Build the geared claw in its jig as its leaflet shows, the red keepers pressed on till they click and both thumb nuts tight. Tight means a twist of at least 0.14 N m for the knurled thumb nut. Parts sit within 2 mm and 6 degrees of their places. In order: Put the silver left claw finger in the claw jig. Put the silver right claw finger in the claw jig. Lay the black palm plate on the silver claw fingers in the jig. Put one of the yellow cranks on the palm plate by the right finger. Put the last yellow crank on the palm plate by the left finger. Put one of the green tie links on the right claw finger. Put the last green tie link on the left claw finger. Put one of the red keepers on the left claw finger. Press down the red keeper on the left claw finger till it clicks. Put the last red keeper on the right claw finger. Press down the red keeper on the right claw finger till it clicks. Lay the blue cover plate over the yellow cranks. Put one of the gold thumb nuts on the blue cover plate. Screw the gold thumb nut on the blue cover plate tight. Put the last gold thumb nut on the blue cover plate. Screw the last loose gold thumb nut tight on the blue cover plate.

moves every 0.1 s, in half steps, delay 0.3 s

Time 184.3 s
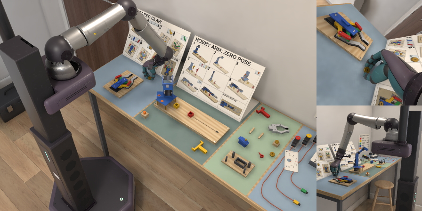C546 R481808608500600500421500561018t515527624i524560626m506560625r490540566l479539560e460682576

Rt500507498i500497499m500496498r500500497l501501497
R498494499t500508498i500496499m500495498r500500497
R498490499r500500497l500500498
R500480498r500500497l500500498
R500474498m499495498l500500498
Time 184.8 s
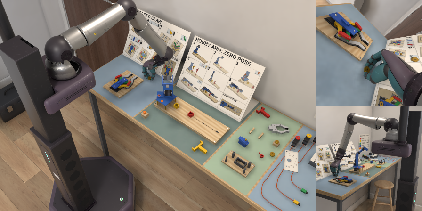C546 R481808607500600500421500561015t516530624i524561625m507559626r490540563l479540556e461682576

R500470498r500501497l500501498
R498472499
R500478498
Rr499501498l500501498
R500494498
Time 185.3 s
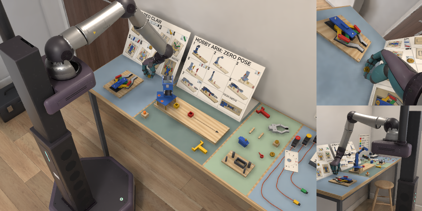C546 R481804607500600500421500561015t516530624i524561625m506559626r490541558l479540553e460679576

hold
Rr500502499
hold
R496482499
R491456498e496462493
R463438490e484432493
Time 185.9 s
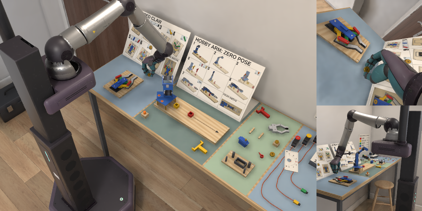C546 R481801607500600500421500561015t516530624i524561625m506559626r490542556l478541551e459677576

R421438479
R389454472500486502500
R377474473500466502500t499509498
R389490474500438500500t499510498i499496499m500494498
R409500480500414500500t499511497i499495498m500493497
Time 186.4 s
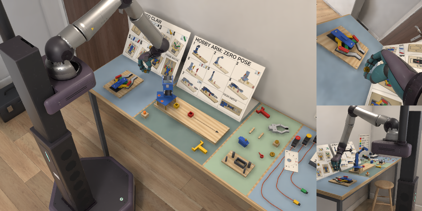C546 R473792605500600500421500561015t516530624i524561625m506559626r490543556l478541551e457667575

R426506482500402500500t500511497
R432512483498400500500e450518551
R443522484498422500500i499496499
R458530489498452500500
R477530491498478500500
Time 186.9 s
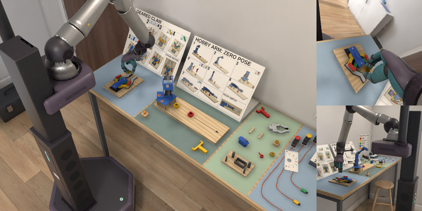C546 R452791600500600501401500514014t514530624i524560625m506559626r490543556l478541551e447660581

hold
R497506497
hold
hold
R500500498
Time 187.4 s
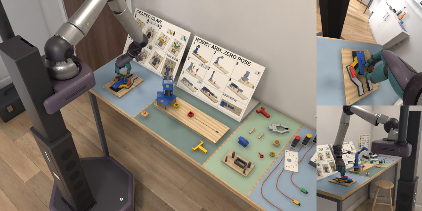C546 R445796599500600500401500485014t515530624i523560625m506559626r490543556l478541551e441665587

R500502498
R500504498
R500506498
R500508498
R500508498
R500510498
R499508496
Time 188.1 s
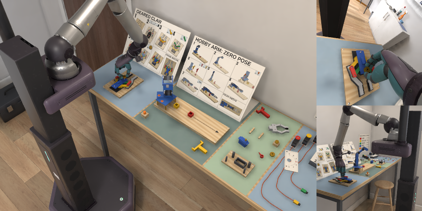C546 R445797599500600500401500485014t515530624i523560625m506559626r490543556l478541551e441665588

R501506496
hold
hold
R501502496502544500500
R501504496502588500500
R501502496502624500500
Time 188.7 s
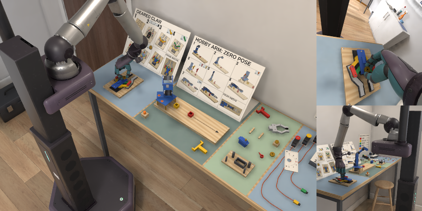C546 R445799599500600500401500485014t515530624i523560625m506559625r490543556l478541551e441667588

R501502496500632500500t502511497e572470422
R501502496500634500500
R501502496500630502500e588484391
R501502496500616502500e591498380
R499502494500598502500e578508394
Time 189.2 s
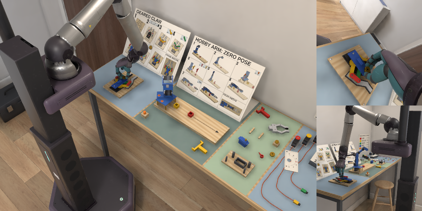C546 R445799599500600500409500541014t514530624i523560625m506558625r490543556l478541551e450663580

R497502495498584500500
R497502495498580500500
R497502495498586500500
R497502497500594498500
R499502496500606498500
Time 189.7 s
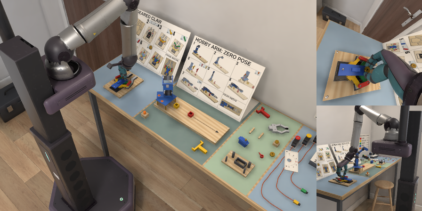C546 R445799599500600501468499595014t515530624i523560625m506558625r490543556l478541551e466661560

R499502496500616498500
R499502496500624498500
R499502496498628499500
R499502496498630499500e436512562
R497502497498632499500
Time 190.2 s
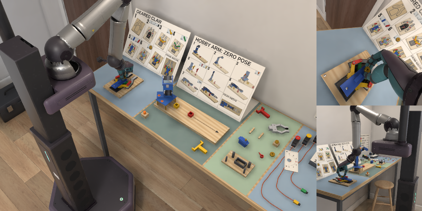C546 R445799599499600501537500593014t515530624i523560625m506558625r490543556l478541551e457662573

R497502497500634498500e465514535
R497500497500634498500
R495500497500634500500
R496502499498634500500
R498502499499636502500
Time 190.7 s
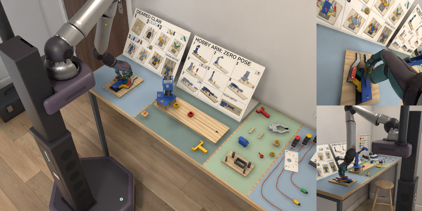C546 R445799599500600501597500524014t514530624i523560625m506558625r490543556l478541551e444664584

R498502499500636502500
R498502499500636502500
R498502500500634502500
R500500500500634502500
R500502500500636502500
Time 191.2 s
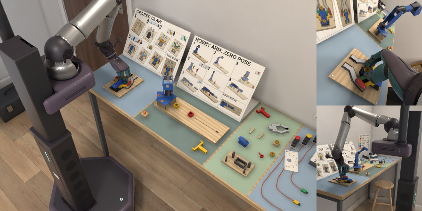C546 R445799598500600500574500432014t514530624i523560625m506558625r490543556l478541551e448669584

R502502500500636500500
R502502500500636500500
R502500500500612502500
R503500497500570502500
hold
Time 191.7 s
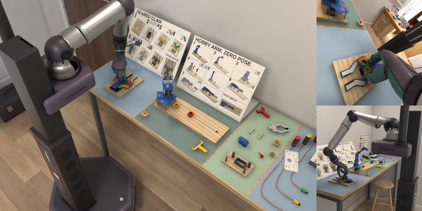C546 R445799599500600500484500401014t514530624i523560625m506558625r490543556l478541551e460678576

hold
Rt503511497m500493496
hold
R501500498t502505499i500498500m500496499
R501496498t499500500i500499500m500500501
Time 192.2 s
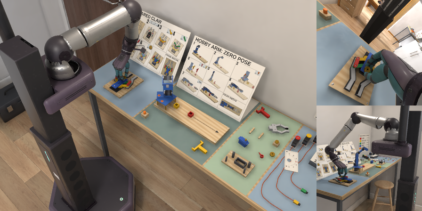C546 R445799599500600500439500421014t514530624i524560625m506558625r490543556l478541551e467680568

R501494498t499498500i500502500m500502500
R501492498t499496500i500504500m500504500
R501490498
R500486498t500499500i500502500
R499486496500474500500
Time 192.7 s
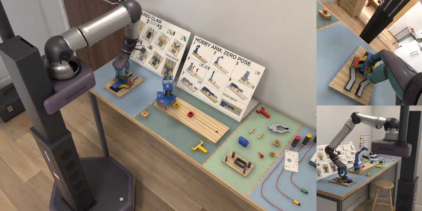C546 R445799599500600500439500421017t514529624i524561625m507560626r490543556l478541551e467680568

R499488496502428500500t501501500i500501500m500503500r500498504l500500503
R498492499502384500500l500499503
R496496499500362500500i500501500r500498507l501498506
R498498500500354498500i500501500r500500504l500499504
R500498498500352498500r500500504l500500503
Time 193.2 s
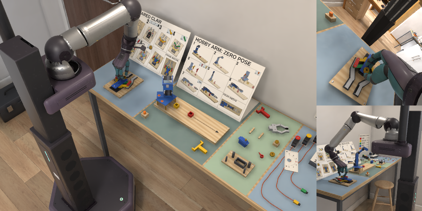C546 R445796598500600500450500413022t514527624i524565625m507564626r490543556l478541551e466677569

R500498498500352498500r500500502l500500502
R500498498500352498500r500500502
R500498498500352498500r500500502
R500498498500352498500l501500501
R497498497500354500500r500499501
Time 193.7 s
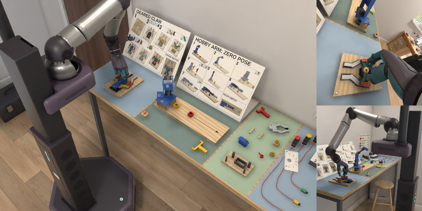C546 R445796599500600501550501414024t515527624i524566625m507566626r490541564l478540557e453671580

R497498497500358500500
R497498495500362500500e505480487
R495500495500366500500e534490468
R494500493500370502500l500499501e587504422
R497500495500370502500e623512375
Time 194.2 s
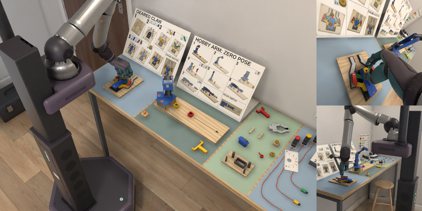C546 R445796599500600500600500503024t515527624i524566625m507566626r490540566l479540559e444662584

R499498496502368501500e621508359
R500498498504370501500
R497498497502374501500
R499498494502384501500
R500500492500402500500e570532360
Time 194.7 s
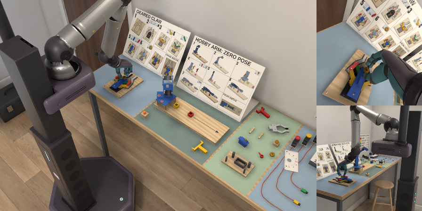C546 R445796599500600499554501584024t515527624i524566625m507566626r490540566l479539560e461661568

R502502491500416500500e576564332
R501502494500426500500
R507500496500428500500e559672277
R512498497502420500500e532698302
R512494499502410500500e508682367
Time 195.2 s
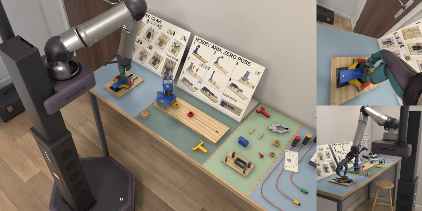C546 R444796599500600500476500597024t515527624i524566625m507566626r490540566l479539560e475665543

R504494499502398501500
R498496500500382502500
R496500501499366502500
R496500501499356502500e497532628
R496500501498366500500
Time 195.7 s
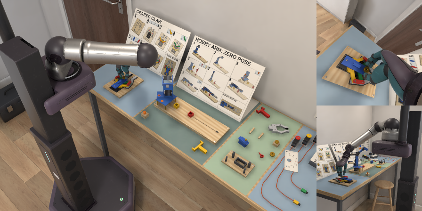C546 R445796598501600500424501565024t515527624i524566625m507566626r490540566l479539560e484698510

R496504501498410500500
R496508501
R498510499
R498508499500496500500
R500504498
